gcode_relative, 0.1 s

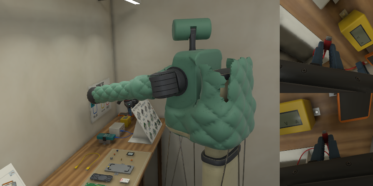R 876 -354 107, 1 0 -100, 50 -87 0, 11. L 792 -220 136, -7 -13 -99, 86 -51 1, 15. Base. Camera -624 1185 791, 66 -72 -23, -74 -67 -3

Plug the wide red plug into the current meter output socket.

T1 G91 G1 X-2.4 Y-7.4 Z-7.8 A-0.1 B-0.1 C-0.9 S0.1
T2 G91 G1 X1.8 Y-4.6 Z-7.1 A0.1 B0.0 C-0.8 S0.0
